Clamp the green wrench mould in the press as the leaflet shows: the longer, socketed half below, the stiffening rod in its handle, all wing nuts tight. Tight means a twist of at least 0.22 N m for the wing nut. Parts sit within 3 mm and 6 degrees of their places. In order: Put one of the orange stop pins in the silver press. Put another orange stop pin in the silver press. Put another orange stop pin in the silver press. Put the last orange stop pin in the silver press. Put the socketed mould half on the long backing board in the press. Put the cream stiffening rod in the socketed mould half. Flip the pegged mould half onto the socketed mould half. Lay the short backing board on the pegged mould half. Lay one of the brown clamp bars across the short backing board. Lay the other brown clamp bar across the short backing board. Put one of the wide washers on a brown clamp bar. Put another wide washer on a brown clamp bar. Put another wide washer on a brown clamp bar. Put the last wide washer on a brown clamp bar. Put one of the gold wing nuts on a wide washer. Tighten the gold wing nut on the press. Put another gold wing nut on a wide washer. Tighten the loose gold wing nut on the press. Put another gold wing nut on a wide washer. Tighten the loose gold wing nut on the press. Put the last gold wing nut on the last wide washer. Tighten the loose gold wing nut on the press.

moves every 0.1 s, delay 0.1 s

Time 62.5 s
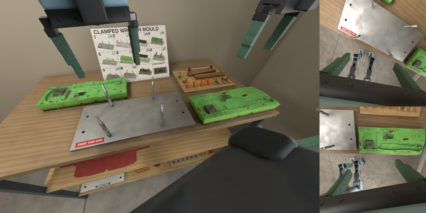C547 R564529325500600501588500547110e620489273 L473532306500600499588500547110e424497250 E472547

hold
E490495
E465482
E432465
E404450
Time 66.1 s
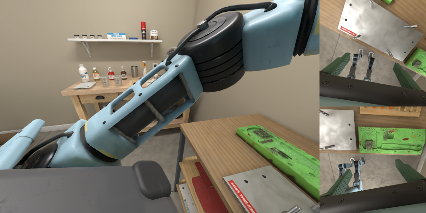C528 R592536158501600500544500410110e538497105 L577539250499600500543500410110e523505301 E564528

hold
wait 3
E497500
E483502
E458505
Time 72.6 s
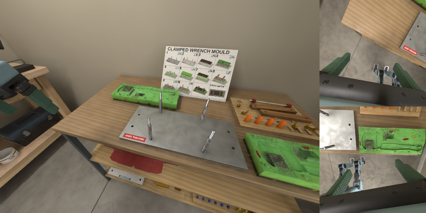C540 R602531281500600501600500500110e626492209 L414552302503598520600497498110e362537249 E500540

L489503494
L494501496
L498500498500500501500
hold
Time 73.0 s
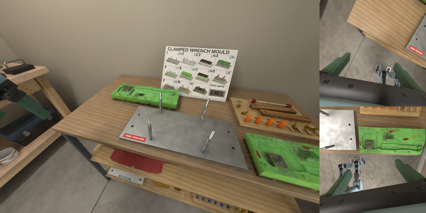C540 R602531281500600501600500500110e626492209 L410553300501598521600500499110e359538244 E500540

hold
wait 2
R501500499
R504501498500501501500
R507502497501503501500
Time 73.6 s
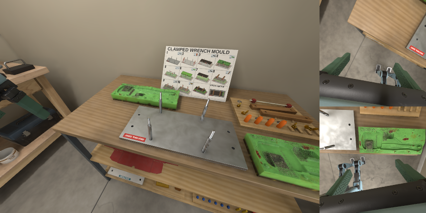C540 R602531281500600501600500500110e626492209 L410553300500598521600500499110e359538244 E500540

R509503496502504501500
R511504495502504502500
R513505494501504503500
R514507493501505503500
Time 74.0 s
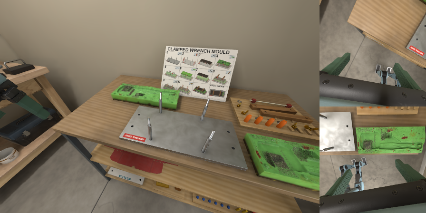C540 R607533279497600503600503494110e630497205 L410553300500598521600500499110e359538244 E500540

R515509493502505503500
R514511493502505503500
R513513493501505504500e513524491
R512515495501505505500e514528494
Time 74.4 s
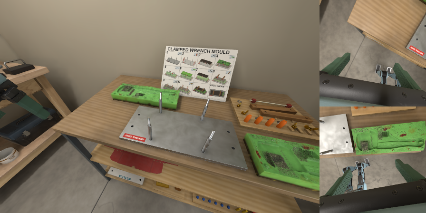C540 R612536276493600506599508487110e634504201 L410553300500598521600500499110e359538244 E500540

R510517497502505505500e513529496
R507518499501504504500e513531499
R504518501501502504500e512531503
R501519504501502504500e511531506
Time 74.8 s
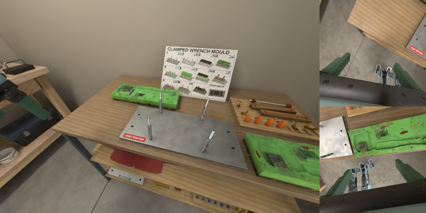C540 R617544274486599509597516480110e640517199 L410553300500598521600500499110e359538244 E500540

R498519506501501504500e509530510 Le500503502
R494518508500499503500e508529515
R491516511500498502500e507528519
R488514513501498501500e506527522
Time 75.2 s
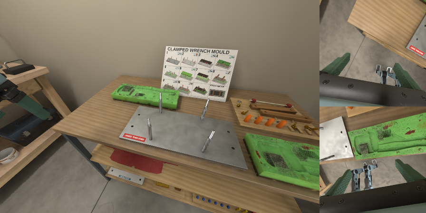C540 R616552277480597511595522479110e644530203 L410553300500598521600500499110e359539245 E500540

R485512515501497500500e504522524
R483509516501496499500e502517526
R482507516501496498500e500514527
R482503516502496497500e499511527
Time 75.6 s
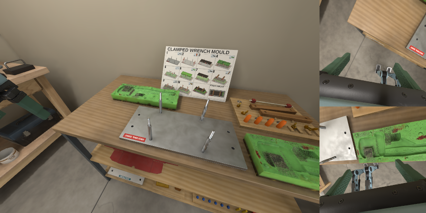C540 R610557283479597511596522484110e646540214 L410553300500598521600500499110e359539245 E500540

R481501516502496496500
R481499515503496495500 L500501500
R481498514503496495500
R483496513503496495500
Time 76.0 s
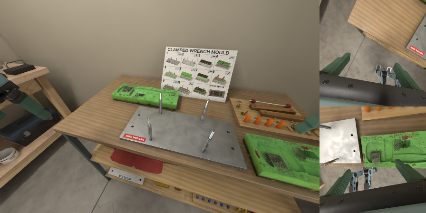C540 R602559290484598513598517490110e644546228 L410554300500598521600500499110e359539244 E500540

R485495511503497494500e495492521
R486495510503497494500
R487493508503497494500
R488494507502498495500
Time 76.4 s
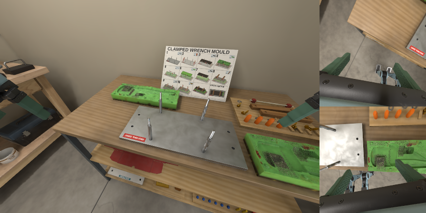C540 R595556295492598517600509496110e642545238 L410553300500598521600500499110e360539245 E500540

R491495506502499496500
R493496505502499496500
R495497503502499497500
R497498502501499498500
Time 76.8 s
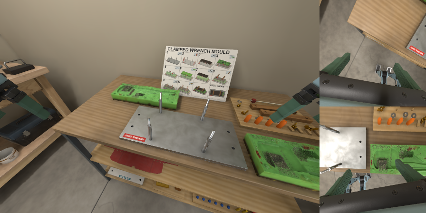C540 R591554298499598520600502498110e639545246 L410553300500598521600500499110e360539245 E500540

R499499501
hold
Re506481485
Re506472480
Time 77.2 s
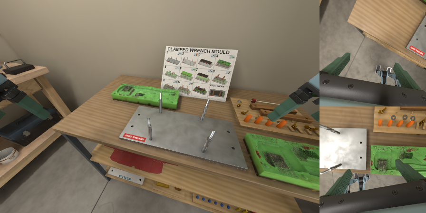C540 R590553299500598520600500499110e638544247 L410553300500598521600500499110e360539245 E500540

hold
R501501501500500500460
R503505507499501500460
R506511514498503501460
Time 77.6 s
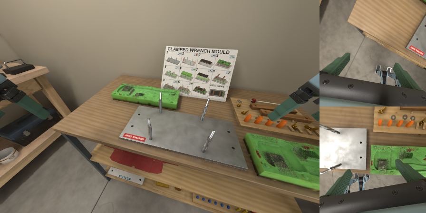C540 R590553299500598520600500499109e640537243 L410553300500598521600500499110e360539245 E500540

R511519523497504501460
R515526532496505500460
R518531539494507501462
R520534543494508501500
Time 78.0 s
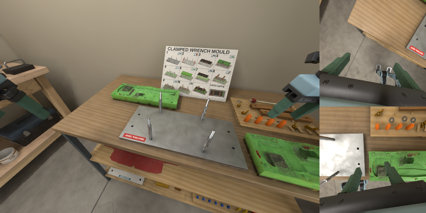C540 R595562311500599514600501492044e637540248 L410553300500598521600500499110e360539245 E500540

R521536544494508500500
R520534543494507500500
R518530538495507500500e484505525
R515525531496506500500e485503521
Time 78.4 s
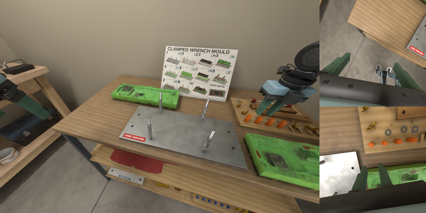C540 R603576327500600505598501482028e633544257 L410553300500598521600500499110e360539245 E500540

R510516521498504500500
R505509512
R502503505
R501501502500500500500
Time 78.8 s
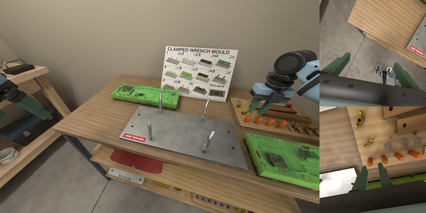C540 R608584337500600500597500476028e628545264 L410553300500598521600500499110e359539244 E500540

R500500501
hold
hold
R497503499
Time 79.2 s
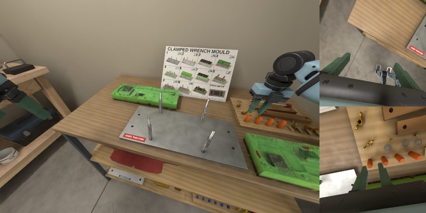C540 R608584338500600500597500476028e627545265 L410553300500598521600500499110e360539244 E500540

R494507499
R494515500
R495521500
R497519499
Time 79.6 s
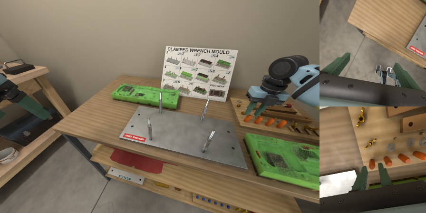C540 R606589338500600500597500476028e627547265 L410553300500598521600500499110e360539244 E500540

R500512500
R500506500
R500502500
hold
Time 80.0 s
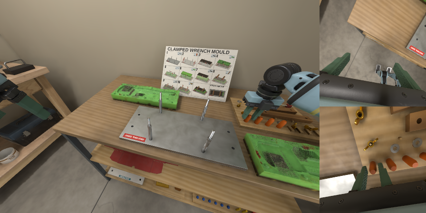C540 R606594338500600500597500476028e627549264 L410553300500598521600500499110e359539244 E500540

R500500500500500499472
hold
hold
hold
